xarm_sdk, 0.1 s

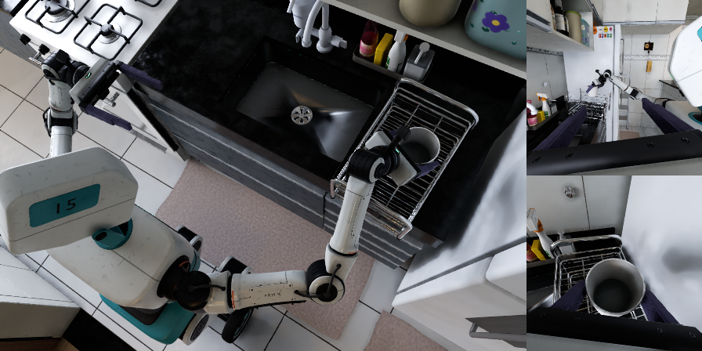R 644 -537 218, 67 -31 -67, -44 -90 -2, 96. L 361 95 374, 10 -99 -10, -98 -11 16, 128. Camera 140 -532 1229, 23 28 -93, 52 -84 -13
right.set_servo_cartesian([644.2, -537.2, 217.7, -178.1, -47.5, -27.7])
right.set_gripper_position(638)
left.set_servo_cartesian([361.0, 95.2, 373.7, 120.7, -79.1, -24.8])
left.set_gripper_position(850)

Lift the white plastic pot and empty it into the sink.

right.set_servo_cartesian([636.6, -522.7, 247.7, -179.7, -45.9, -24.2])
right.set_gripper_position(572)
left.set_servo_cartesian([360.8, 95.6, 373.6, 120.7, -79.1, -24.7])
